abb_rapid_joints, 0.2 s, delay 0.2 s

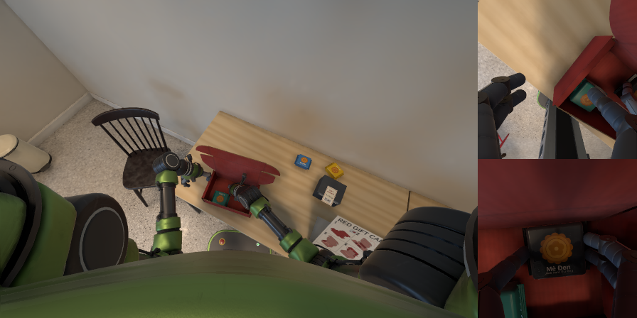R joints -43 -12 89 8 -37 134, 385 5 842, 34 -16 -93, -26 -96 7, 67, tips 0 -43 145, 12 40 147, -12 41 147. L joints 13 -14 110 40 -93 95, 381 219 943, 0 0 -100, 26 -96 0, 78, tips 0 48 145, 12 -48 147, -12 -47 147. Torso joints 798. Base. Camera 94 5 1783, 44 3 -90, 7 -100 0
T_ROB_R: MoveAbsJ [-42.6,-12.0,89.3,7.6,-36.6,134.3], vmax, fine, tool0;
T_ROB_R: g_MoveTo 66.5;
T_ROB_R: Set_thumb [0.0,-42.7,145.3];
T_ROB_R: Set_index [11.5,40.3,146.9];
T_ROB_R: Set_middle [-11.5,41.4,147.0];
T_ROB_L: MoveAbsJ [13.2,-14.1,110.3,40.1,-93.4,95.5], vmax, fine, tool0;
T_ROB_L: g_MoveTo 77.9;
T_ROB_L: Set_thumb [0.0,47.5,145.2];
T_ROB_L: Set_index [11.5,-47.5,146.6];
T_ROB_L: Set_middle [-11.5,-47.4,146.8];
Set_torso [798.2];
Set_base [0.0,0.0,0.0];

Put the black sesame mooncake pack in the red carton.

T_ROB_R: MoveAbsJ [-42.6,-12.0,89.3,7.4,-36.6,134.4], vmax, fine, tool0;
T_ROB_R: g_MoveTo 69.7;
T_ROB_R: Set_thumb [0.0,-45.0,145.3];
T_ROB_R: Set_index [11.5,42.6,146.8];
T_ROB_R: Set_middle [-11.5,43.5,146.8];
T_ROB_L: g_MoveTo 78.0;
T_ROB_L: Set_thumb [0.0,47.8,145.2];
T_ROB_L: Set_index [11.5,-47.2,146.6];
T_ROB_L: Set_middle [-11.5,-47.0,146.8];
Set_base [0.1,0.0,0.0];
